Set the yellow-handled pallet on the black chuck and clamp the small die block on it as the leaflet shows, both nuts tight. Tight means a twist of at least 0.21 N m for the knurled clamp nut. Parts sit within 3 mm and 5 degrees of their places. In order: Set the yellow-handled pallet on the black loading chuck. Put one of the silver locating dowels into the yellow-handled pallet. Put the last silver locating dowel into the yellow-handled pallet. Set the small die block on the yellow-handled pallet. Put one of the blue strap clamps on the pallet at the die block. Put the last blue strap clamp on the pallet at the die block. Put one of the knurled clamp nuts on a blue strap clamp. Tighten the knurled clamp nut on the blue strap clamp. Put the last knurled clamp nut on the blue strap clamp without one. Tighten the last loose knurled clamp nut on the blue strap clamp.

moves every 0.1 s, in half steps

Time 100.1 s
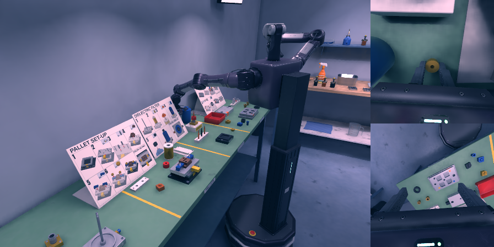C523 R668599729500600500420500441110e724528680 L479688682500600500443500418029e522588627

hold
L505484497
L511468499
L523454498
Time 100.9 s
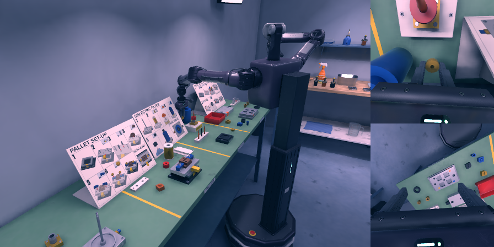C523 R667599729500600500420500440110e724528680 L492670681500600501443500418029e515575616

L548418492e493456478
L544416489498498500500e496458476
L539418485498496500500e499456479
L528434470500486500500e497458470
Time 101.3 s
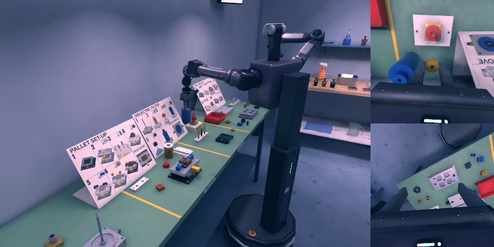C523 R668599729500600499420500441110e724528680 L501652679499600500445500417029e513564609

L516452453500476498500e494462457
L501470432500464498500e492474444
L489484421500456500500e489492431
L488494435500464498500
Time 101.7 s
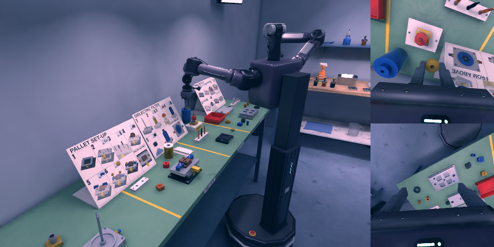C523 R668599729500600500420500441110e724528680 L501646664500600500470500405029e511559595

L492496459499476498500
L497498481
hold
hold
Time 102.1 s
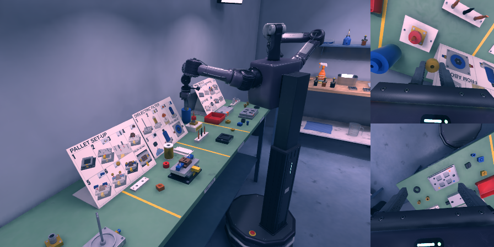C523 R667599729500600500420500441110e724528680 L500646661500600500477500403029e510560590

hold
B499500501
B494499509
B484496523
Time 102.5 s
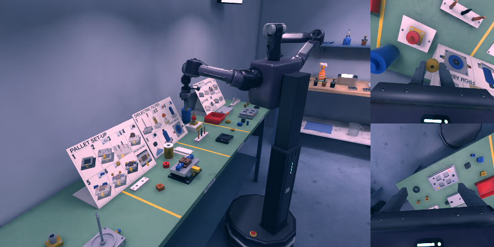C523 R666599729500600499421500439110e724528680 L499647657501600499479499402029e511560588

L503498495502498500500 B472493539
B463491552
B457489561
B454488566
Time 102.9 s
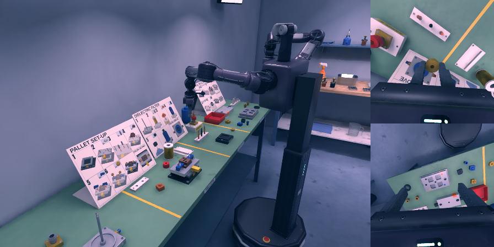C523 R660599721500600500430500428110e725529682 L506646627500600500494500400029e528560558

B454488565
B458489560
B465491551
L499500504 B475493538
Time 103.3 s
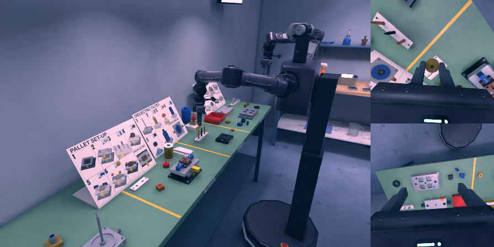C523 R654599711500600500446500416110e723528685 L521646588500600500514500401029e553560528

B486496522
hold
hold
hold
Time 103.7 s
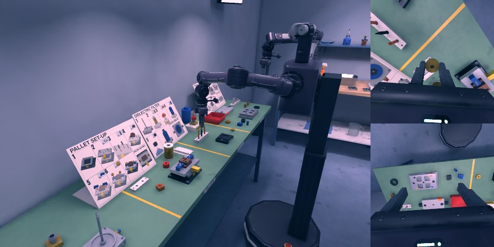C523 R652599711500600500448500415110e723528686 L522647584500600500516500401029e559560523

hold
hold
hold
hold
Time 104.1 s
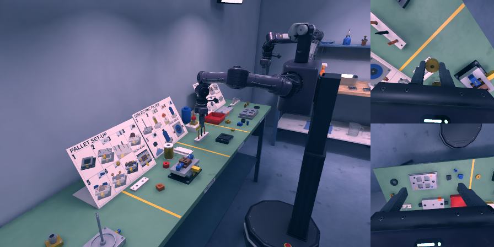C523 R653599710500600500448500415110e723528686 L523646584500600500516500401029e559560522

hold
hold
L495502486500498500500
L490502468500494500500
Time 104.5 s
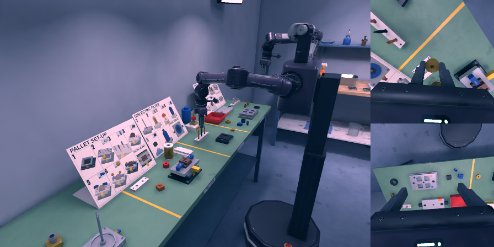C523 R652599711500600500448500415110e723528686 L521647582500600500517500402029e559560521

L480506441500488500500
L469510420500484500500
L458514405500480500500
L453516395500478502500e516512463
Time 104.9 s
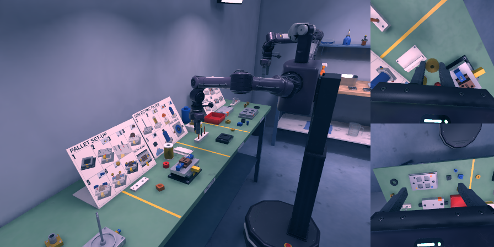C523 R652599710500600500448500415110e723528686 L513650564501600500531500405029e562563513

L453516393500478502500e514510469
L453516393500476500500e513510474
L455516393500476500500
L457516394500478502500
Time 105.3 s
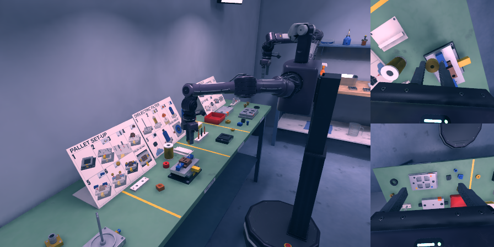C523 R652599710500600500448500415110e723528686 L502654540501600501547500412029e565566506

L457518394498478501500
L457522396498478501500
L458524407500480502500
L465526419500482500500
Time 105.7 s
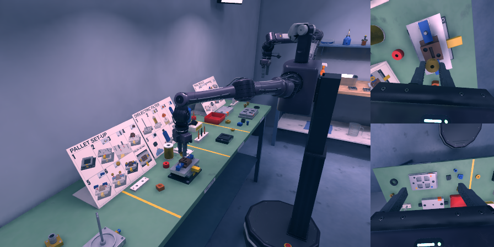C523 R652599710500600500448500415110e723528686 L493659518500600500561500421029e564570507

L479524447500488500500
L490520473
L498510491498498501500
hold
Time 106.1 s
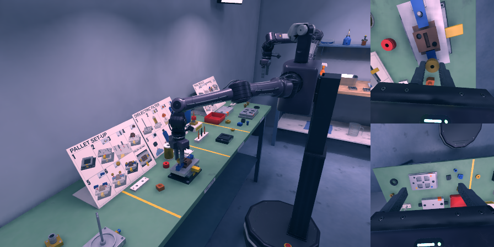C523 R652599710500600500448500415110e723528686 L490663512500600500564500423029e562573511

hold
hold
hold
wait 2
L505496503
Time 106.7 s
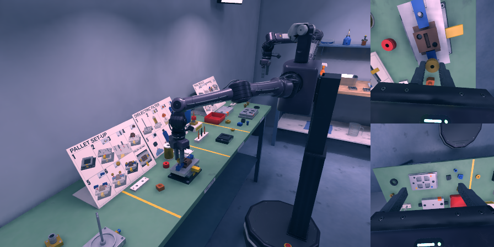C523 R652599710500600500448500415110e723528686 L490663512500600500564500423029e562573511

hold
hold
L502498500
hold
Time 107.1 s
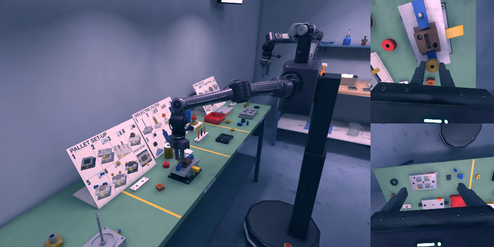C523 R652599710500600500448500415110e723528686 L490663512500600500564500423029e562573511

L504500501
L506502500502500500500
L507504498
L504504499
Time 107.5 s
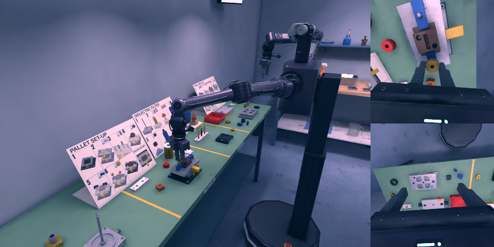C523 R652599710500600500448500415110e723528686 L490664512500600501564500423029e562573511

L504506501
L504506501
L502504500
L502504500
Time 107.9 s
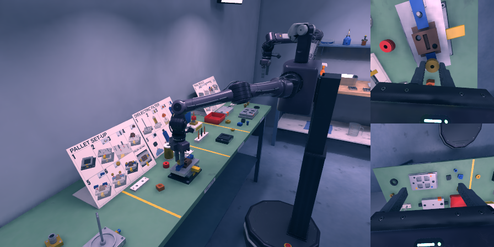C523 R652599710500600500448500415110e723528686 L490666512500600501564500423029e562574511

L504504501
hold
hold
hold
L504502501500528500500
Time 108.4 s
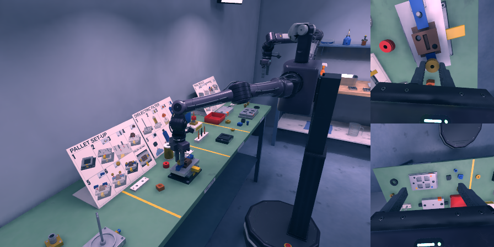C523 R652599710500600500448500415110e723528686 L490666512500600500564500423029e561574512

L504502501500558500500
L504502501500582500500
L504502501500598500500e497502505
L504502499500604500500
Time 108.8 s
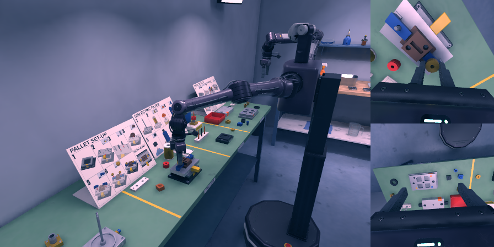C523 R652599710500600500448500415110e723528686 L490666512500600500511500401029e561574512

L504502499500606500500e497504503
L504502499500608502500
L504502499500608502500e501502502
L504502499500606500500
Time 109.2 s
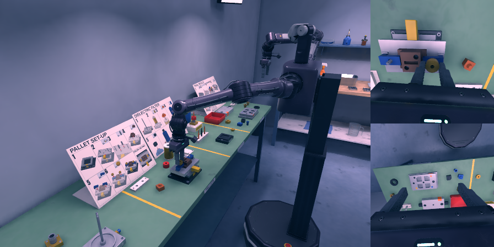C523 R652599710500600500448500415110e723528686 L490666513500600501443500418029e562573511

L503502497498606500500e494504509
L503502497498606501500
L503502497500606502500e502504500
L503502497500606500500
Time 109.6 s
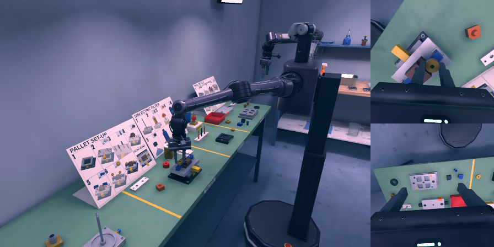C523 R652599710500600500448500415110e723528686 L490666513500600501400500495029e561574512

L501502496500604502500e499506504
Re496502499 L501502496500606502500
L501502496500606502500
L501502496500606502500
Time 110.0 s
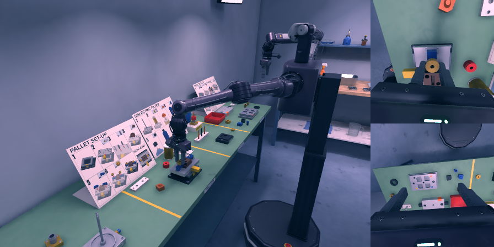C523 R652599710500600500448500415110e723528686 L491666513500600501421500562029e562574511

L499502498500604502500e499500506
L499502498500604502500
L499502498500606502500e499502506
L499502498500606502500
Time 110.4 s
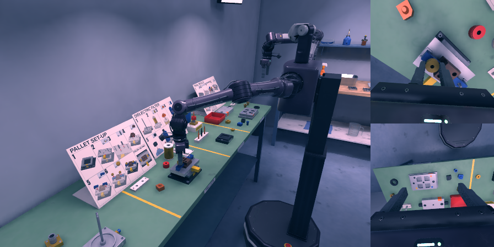C523 R652599710500600500448500415110e723528686 L491666512501600500501500600029e561573512

L499502498500606502500e500504502
L498502500500606502500
L500502500500606500500e495506503
L500502500500606500500
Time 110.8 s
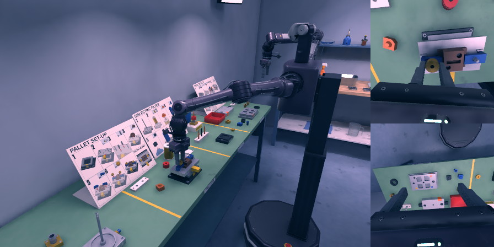C523 R652599710500600500448500415110e723528686 L491667512500600500573500568029e561574512

L500502500500602500500e497502505
L500502502500588502500
L500502502502568500515
L501502502502538500508
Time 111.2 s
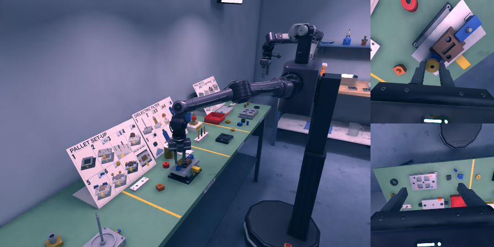C523 R652599710500600500448500415110e723528686 L490667512501600500600499508029e561573512

hold
hold
L502500500500494500500
L504496499500470500500
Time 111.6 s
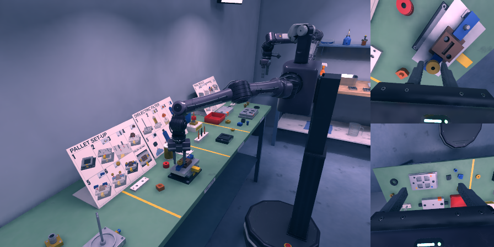C523 R652599710500600500448500415110e723529686 L490667512500600500600500505037e561573512

L504496499500442500500
L504496499500416502500
L504498501500398500500
L502498500500390500500
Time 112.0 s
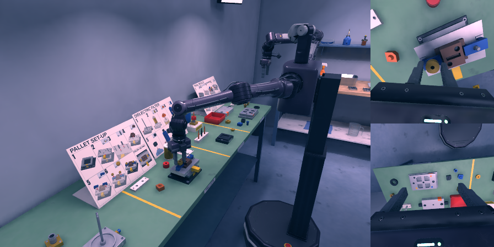C523 R652599710500600500448500415110e723529686 L490667512500600500579500561037e562575511

L502498500500388500500
L504498501500390500500
L504496501500390500500
L504496499500388500500
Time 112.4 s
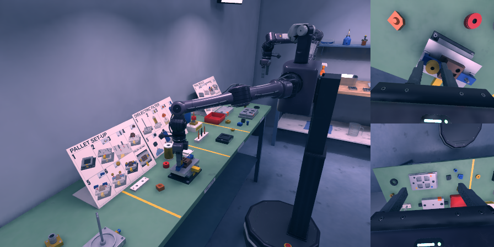C523 R652599710500600500448500415110e723529686 L490667512500600500506500600037e562578511

L504498499500388500500
L504498501500388500500
L504498501500388500500
L504498499500388500500e497500505
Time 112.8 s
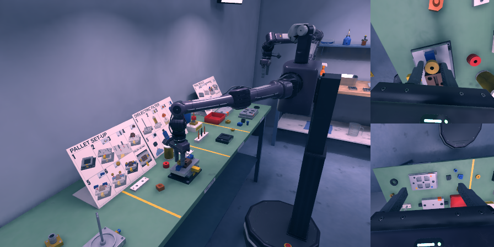C523 R652599710500600500448500415110e723529686 L490667512500600501427500569037e562581511

L504498501500390500500
L504496501500388500500e496498507
L504498499500388500500
L502496500500390500500e498500508
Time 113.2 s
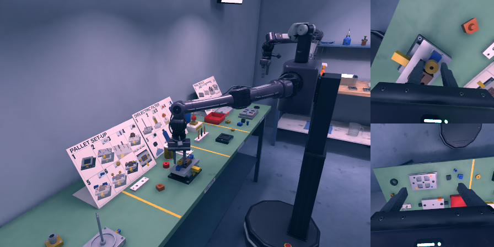C523 R652599710500600500448500415110e723528686 L490667512500600501401500490037e562580511

R504500499 L504498501500388500500
L503496503500388500500e494500507
L506498500500388500500
L504498501500388500500e496500507
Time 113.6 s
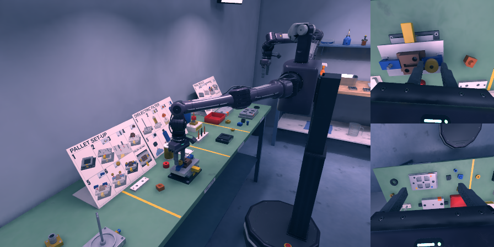C523 R652599710500600500448500415110e723528686 L490667512500600500443500418037e562580511

L504498499500388500500
L502496500500390500500e498500510
L504498499500392500500
L503496503500408500500e496498507
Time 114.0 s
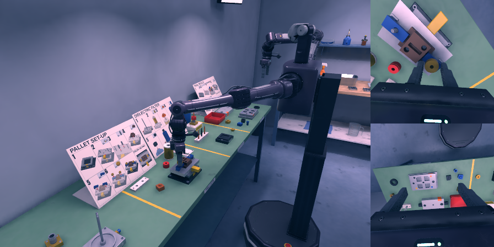C523 R652599710500600500448500415110e723529686 L490667512500600500525500403037e562580511

L504498501500430500481
L504496501502460500500
hold
hold
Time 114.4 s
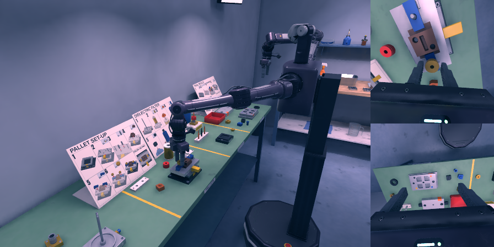C523 R652599710500600500448500415110e723529686 L490667512500600501556500417034e562580511

hold
hold
hold
hold
L504498501498528501500
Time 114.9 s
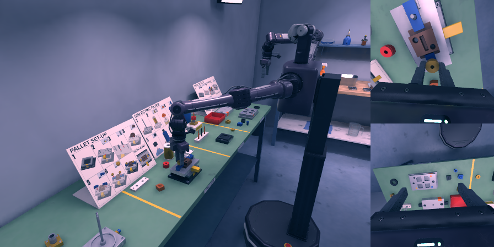C523 R652599710500600500448500415110e723529686 L490667512500600501553500415028e562580511

L502498500498560501500
L502498499500586500500
L502498499500604500500
L502498499500610500500e494486509
